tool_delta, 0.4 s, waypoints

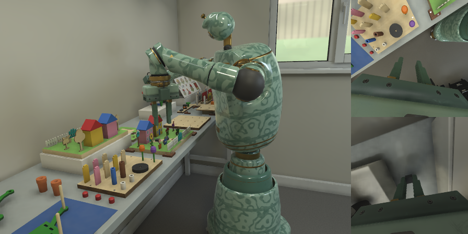R -64 406 1945, -1 100 -1, 44 1 90, 17. L -54 233 851, 0 100 -1, 93 0 37, 34. Base. Camera 420, -1 25 97, 100 5 0

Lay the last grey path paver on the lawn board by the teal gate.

R499500411500500500492 L500500500499501499500 B500499501
